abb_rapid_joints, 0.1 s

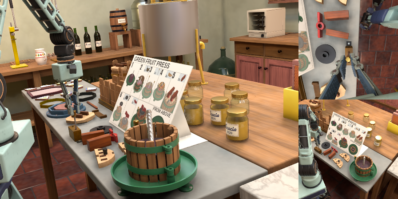R joints -65 21 1 116 -1 43 118, 199 390 127, 0 0 -100, -78 -63 0, 15. Torso joints 405. Base. Camera 426 -911 493, 5 96 -27, 99 -8 -9
MoveAbsJ [-65.4,21.4,1.3,116.1,-0.6,42.5,118.2], vmax, fine, tool0;
g_MoveTo 14.8;
Set_torso [404.7];
Set_base [0.0,0.0,0.0];

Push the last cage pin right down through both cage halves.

MoveAbsJ [-65.3,18.4,1.4,114.6,-0.5,47.0,118.1], vmax, fine, tool0;
g_MoveTo 0.1;
